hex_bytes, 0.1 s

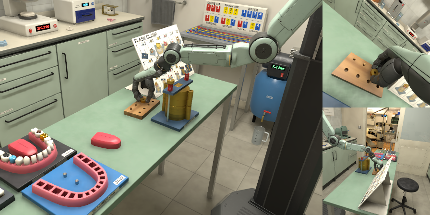R -45 599 1179, 0 100 0, -87 0 49, 21, tips 19 34 149, 31 74 150, 8 74 149, -13 48 74. Base. Camera 1489, 3 48 88, 100 -6 0

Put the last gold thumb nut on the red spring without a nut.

800800800800800800F3180080080080080080080080080080080D7F0800800800
